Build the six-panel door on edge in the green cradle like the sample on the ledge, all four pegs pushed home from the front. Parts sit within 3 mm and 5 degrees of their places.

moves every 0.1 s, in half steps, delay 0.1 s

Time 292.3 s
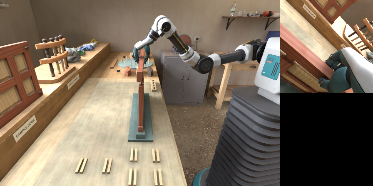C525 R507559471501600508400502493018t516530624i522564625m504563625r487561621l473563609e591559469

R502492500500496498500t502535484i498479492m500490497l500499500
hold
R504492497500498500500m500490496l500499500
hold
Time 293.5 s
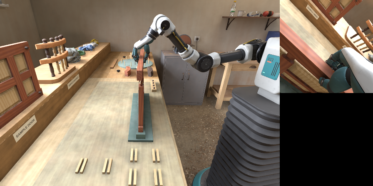C525 R506558471502600509401503489018t516531624i521564625m503563625r488561621l473561609e591558469

R506496499502494502500
R506496497503494504500
hold
R504494497
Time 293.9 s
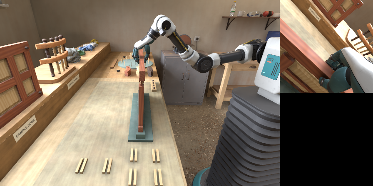C525 R507558471500600509401501484018t516531624i521564625m503563625r488561621l473561609e591559470

hold
hold
Rt501535484i499478492r500496499l500499500
R504492497500502500500
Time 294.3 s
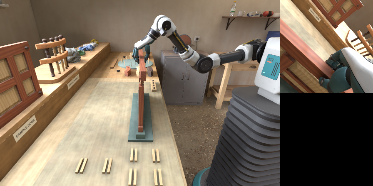C525 R507558471499600509401501483018t516531624i521564625m503563625r488561621l473561609e591560470

R504492497500504500500
R504492497
R504494497502502500500
hold
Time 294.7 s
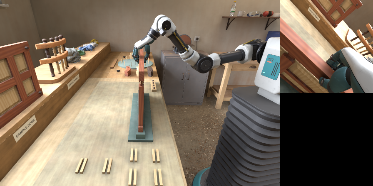C525 R507558471500600509401501485018t516531624i520564625m503563625r488561621l473560609e591559470

R504494497504500501500
R504494497
hold
R504494497502500500500
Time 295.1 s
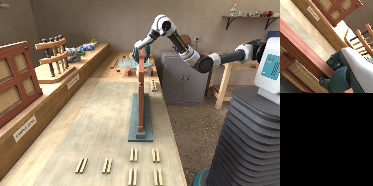C525 R507558471499599511401501485018t516531624i520564625m503563625r488561622l473560609e591559469

hold
Rt500535484i501477491l500499500
hold
hold
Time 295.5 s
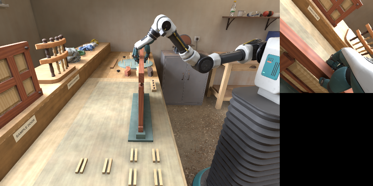C525 R507558471500599512401501485018t516531624i520564625m503563625r488561622l473560609e591559469

Ri497479492m501490496r500495498
hold
hold
hold
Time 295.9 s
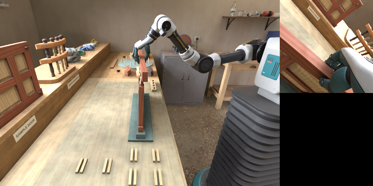C525 R507558471500599512401501485018t515530624i521564625m503563625r487561621l473560609e591559469

hold
R504494497500502500500
R504494497500504500500
R504494497500504500500
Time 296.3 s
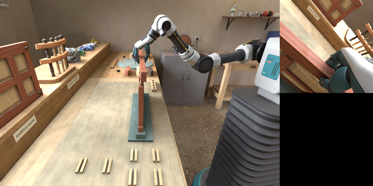C525 R507558471500599512401501487018t515530624i521564625m503563625r487561621l473560609e591559469

R504494497502504500500
R504494497502504502500
R504494497500504502500
R504494497500504500500
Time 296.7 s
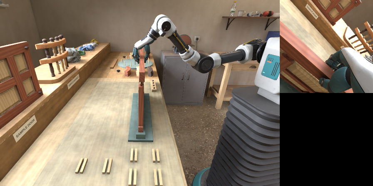C525 R507558471500599512401501489018t515530624i521564625m503563625r487561621l473560609e592559468

hold
R504494497500502500500
hold
hold
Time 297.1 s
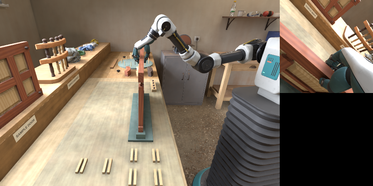C525 R507558471500599512400501491018t515530624i521564625m503563625r487561621l473560609e592559468

hold
R502496500
R502498500500498502500t502536484i499479491r500496499l501498499
R502500500
R502502498
R504504499
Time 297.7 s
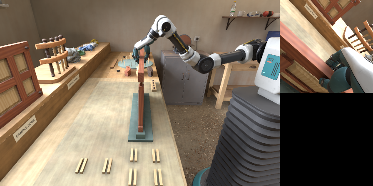C525 R506558471499599512400501490018t515530624i520564625m503563625r487561622l473560609e592559468

R504504499498500500500r501495499l500499500
R504504499
R504504499498502500500
R504506499
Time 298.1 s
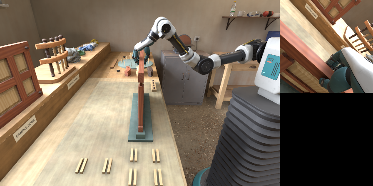C525 R506561471499599511401501490018t514530624i519563625m503563625r487561622l473560609e592562469

R504506499498500500500
R504508497
R504508497
R504510497
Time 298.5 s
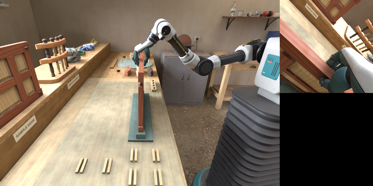C525 R506562471499600509400500490018t514530624i519563625m503563625r487561622l473560609e592563469

R503512495
R502496498500500500500
hold
hold
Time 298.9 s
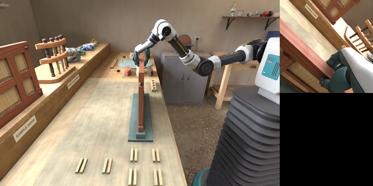C525 R507563471499600509400500490018t514530624i519563625m503563625r487561622l473560609e592564469

R504496497
hold
hold
Rt503536483i501479492m501491496r501494498l500499500
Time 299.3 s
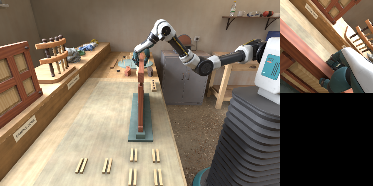C525 R506563471499600509400500490018t514530624i519563625m503563625r487561622l473560609e592563469

R504496497502500500500
R503496495502500498500
R503498493504500497500
R501498494504500497500
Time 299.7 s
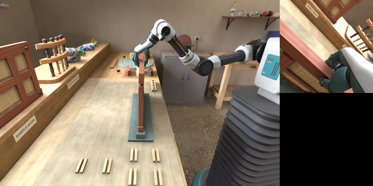C525 R506563471500600510400501490018t515530624i522563625m504563625r488561622l473560609e592563469

R503502495506500499500
R503504495506500501500
R504506497
R504506497504500501500
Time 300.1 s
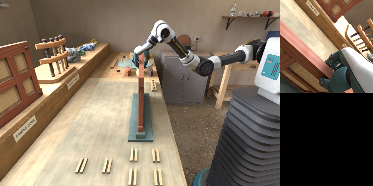C525 R506565471501599514400502490018t515530624i522563625m504563625r488561622l473560609e593563468

R504506499
R504504497
hold
hold
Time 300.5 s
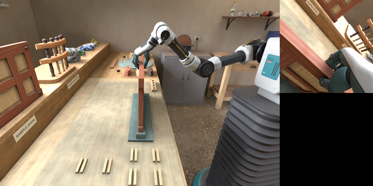C525 R506566471500599515400502490018t515530624i522563625m504563625r488561622l472560609e593565467

R502494498
hold
hold
Rt504536483i498480492l501499500
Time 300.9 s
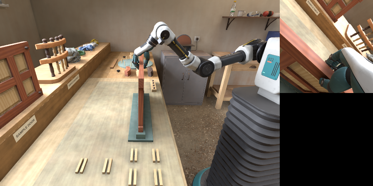C525 R506566471501599515400502490018t515530624i522563625m504563625r488561622l472560609e593564467

hold
R504498499t501521493i499488496m500495498r500497499
Rt500502500i501499500m500499500r500499500l499500500
Rt500498500i501502500m500502500r500502500l499502500
Rt500496500i501504500m500504500r500504500l500505500
Rt500492499i501508500m500509500r500508499l501509500
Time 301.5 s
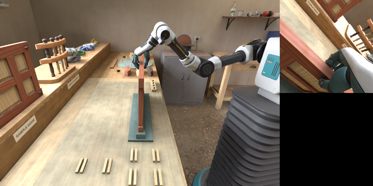C525 R506566471500599515400502490022t515528624i521565625m504564625r487562622l472561609e593565467

R504496497i500509500m500507500r500510499l500509500
Rt500496500i500504500r500507500l500509500
Ri499500500
R504486497t500501501
